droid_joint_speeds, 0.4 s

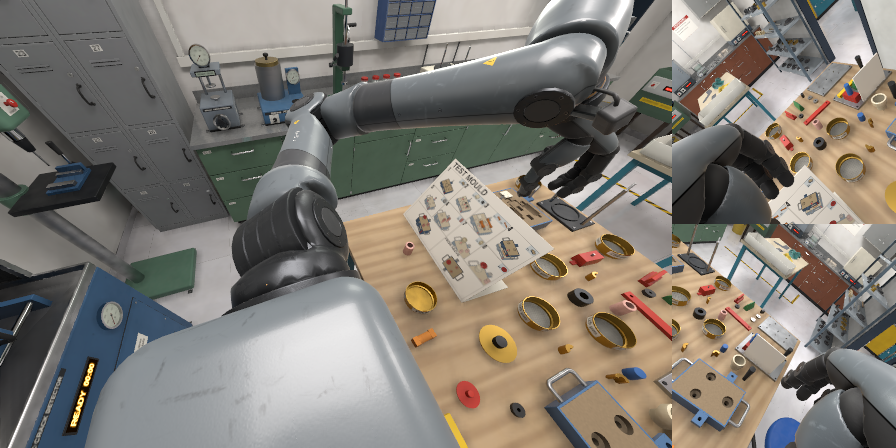R joints 15 60 35 128 -109 114 -158, 399 -311 1358, 0 0 -100, 100 0 0, 96, tips 17 -13 122, 29 106 123, 6 107 125, -18 107 121. L joints 38 81 -9 134 80 -85 44, 500 219 1356, 0 -1 -100, -97 26 -1, 45, tips 17 -16 124, 26 -78 125, 6 -77 125, -13 -40 66. Torso joints 852. Base. Head 70 50. Camera 77 73 1602, 22 60 -77, 94 -35 0

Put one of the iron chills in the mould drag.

[-0.01, 0.00, 0.01, 0.00, 0.00, 0.00, -0.01, 0.00, 0.000, 0.000, 0.000, 0.000, 0.000, 0.000, 0.000, 0.000, 0.000, 0.000, 0.000, 0.000, 0.01, 0.00, -0.01, 0.00, 0.00, 0.00, 0.00, 0.53, 0.000, 0.000, 0.000, 0.000, 0.000, 0.000, 0.000, 0.000, 0.000, 0.000, 0.000, 0.000, 0.000, 0.000, 0.000, 0.281, 0.00, 0.00]
